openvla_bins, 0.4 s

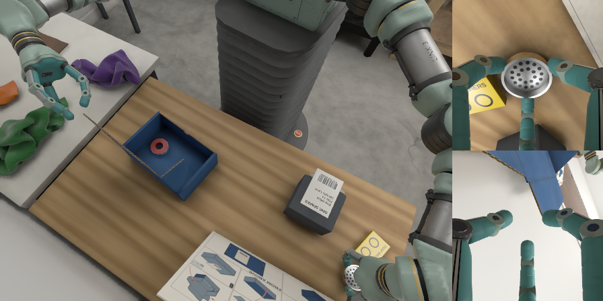R -341 -94 551, 56 83 -4, 57 -42 -71, 40, tips 0 -28 146, 24 14 146, -24 14 146. L 323 318 630, 1 42 91, -62 71 -32, 53, tips 0 33 146, 30 -18 146, -30 -17 146. Base. Camera 731, -1 -43 -90

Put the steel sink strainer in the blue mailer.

128 128 128 128 128 128 72 128 128 128 128 128 128 128 128 128 110 90 85 128 118 107 68 128 128 128 128 128 128 128 128 128 128 128 128
